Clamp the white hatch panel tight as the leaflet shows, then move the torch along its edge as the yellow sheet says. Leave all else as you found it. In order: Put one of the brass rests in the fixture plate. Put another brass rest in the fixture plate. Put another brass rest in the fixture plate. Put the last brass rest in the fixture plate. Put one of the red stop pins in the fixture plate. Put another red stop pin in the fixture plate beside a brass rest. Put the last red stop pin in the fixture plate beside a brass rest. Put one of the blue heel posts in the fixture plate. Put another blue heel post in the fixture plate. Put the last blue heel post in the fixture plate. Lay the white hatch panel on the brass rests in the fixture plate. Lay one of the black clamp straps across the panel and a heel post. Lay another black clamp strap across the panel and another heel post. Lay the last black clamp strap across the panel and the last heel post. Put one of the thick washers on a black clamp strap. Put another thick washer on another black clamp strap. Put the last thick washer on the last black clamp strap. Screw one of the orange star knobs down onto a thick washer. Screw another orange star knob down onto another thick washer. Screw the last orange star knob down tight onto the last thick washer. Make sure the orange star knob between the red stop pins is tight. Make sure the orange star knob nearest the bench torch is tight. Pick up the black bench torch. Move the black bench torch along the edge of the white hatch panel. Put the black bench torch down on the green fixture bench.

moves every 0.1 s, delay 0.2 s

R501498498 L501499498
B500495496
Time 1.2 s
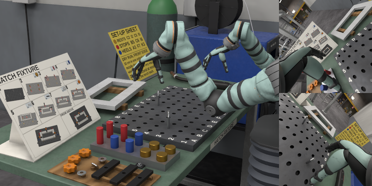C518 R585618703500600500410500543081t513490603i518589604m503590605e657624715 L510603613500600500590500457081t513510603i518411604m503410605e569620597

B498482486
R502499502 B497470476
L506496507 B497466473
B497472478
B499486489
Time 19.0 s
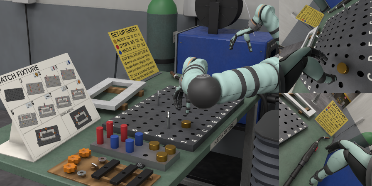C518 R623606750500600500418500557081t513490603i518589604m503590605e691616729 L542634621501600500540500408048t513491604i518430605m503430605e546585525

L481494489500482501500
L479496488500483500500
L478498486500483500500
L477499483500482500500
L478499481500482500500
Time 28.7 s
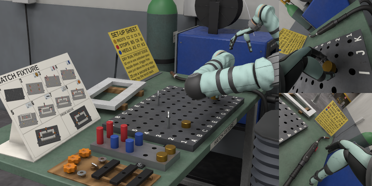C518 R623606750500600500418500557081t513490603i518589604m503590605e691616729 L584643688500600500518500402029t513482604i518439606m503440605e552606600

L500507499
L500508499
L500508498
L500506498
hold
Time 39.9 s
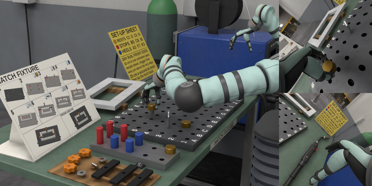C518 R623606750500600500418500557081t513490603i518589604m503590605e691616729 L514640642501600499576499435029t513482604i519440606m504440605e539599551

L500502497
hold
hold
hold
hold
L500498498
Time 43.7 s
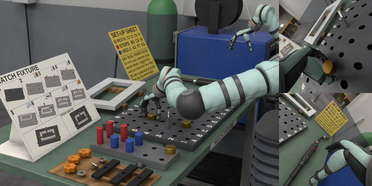C518 R623606750500600500418500557081t513490603i518589604m503590605e691616729 L513649642500600500576500435048t512491605i518430605m503431605e541605552

L500463488
L500467472500498500500
L500477456500495500500
L501488447500494499500
L502495444500494499500
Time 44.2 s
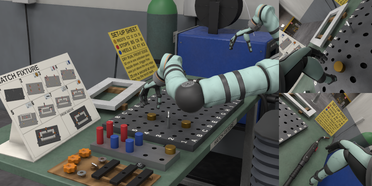C518 R623606750500600500418500557081t513490603i518589604m503590605e691616729 L513635636500600500577500436048t513491605i518430605m503431605e540597546

L504499444500495500500
L506500444499495500500
L509499444499494499500
L513499445500494499500
L516500445500494499500
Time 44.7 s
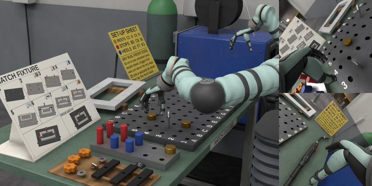C518 R623606750500600500418500557081t513490603i518589604m503590605e691616729 L514632610499600501582501443048t513491605i518430605m503431605e549587520

L518501446499494499500
L518507450499494499500
L518515455500494499500
L513527468
L508535483
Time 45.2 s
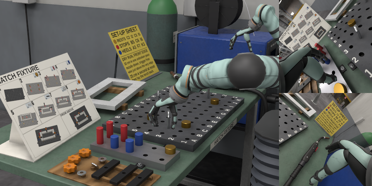C518 R623606750500600500418500557081t513490603i518589604m503590605e691616729 L523634578500600501589501454048t513491605i518430605m503431605e569563502

L503530492
L501519497499500500500
L501508499
hold
hold
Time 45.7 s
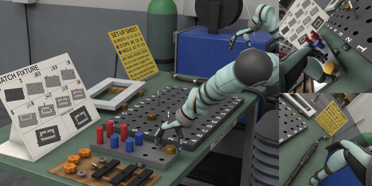C518 R623606750500600500418500557081t513490603i518589604m503590605e690616729 L527648569501600501590500457048t513491605i518430605m503431605e571563501

hold
hold
hold
L501499500
L501499500
hold
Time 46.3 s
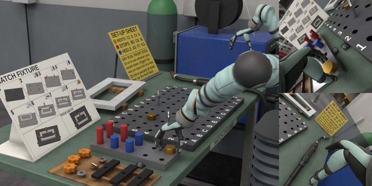C518 R623606750500600500418500557081t513490603i518589604m503590605e690616729 L527649569500600500590500457048t513491605i518430605m503431605e570564501

hold
Lt500495499i500506500m500505500
Lt500489499i500511500m500511500
Lt500496500i500503500m500501500
Lt501489499i500507500m500503500
Lt500502500i500502500m500503500
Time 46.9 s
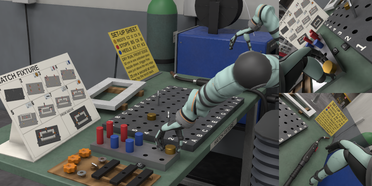C518 R623606750500600500418500557081t513490603i518589604m503590605e690616729 L527649569500600500590500457040t513488604i518435605m503435605e570564501

Lt500502500i500504500m500505500
Li500499500m500505500
Lt501490499i500505499m500501499
Lt501480496i500511497m500503498
Lt502478495i500513497m500504498
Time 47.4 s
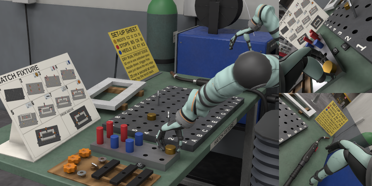C518 R623606750500600500418500557081t513490603i518589604m503590605e690616729 L527649569500600500590500457034t513486604i518439605m503440605e570564501

Lt501485497i500510498m500504499
Lt501484497i499512498m500505499
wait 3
Lt502485496i499511497m501504499
Lt502486496i499510497m501503499
Lt501487497
L502497499m500503499
L502494499t501484497i500511498m500504499
L501490500t502484496
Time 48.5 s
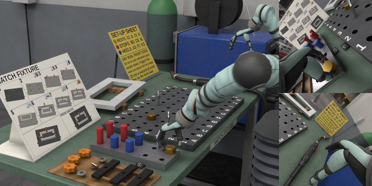C518 R623606750500600500418500557081t513490603i518589604m503590605e690616729 L527649569500600500590500457030t513482604i517440605m504441605e570564501

L501487500t502481495i500513497m500505499
L501486500t502484496i499512497
L501486500t501485497m500504499
L501488500t501484496m500505499
Lt502482495i499513496m500505498
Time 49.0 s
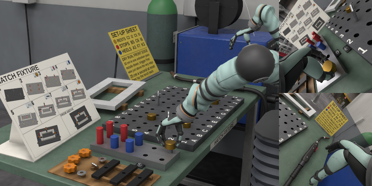C518 R623606750500600500418500557081t513490603i518589604m503590605e690616729 L527644569500600500590500457029t513482604i518440605m503441605e572560501

Lt502480495i500514496
Lt502481495
hold
L501495499
L501489499
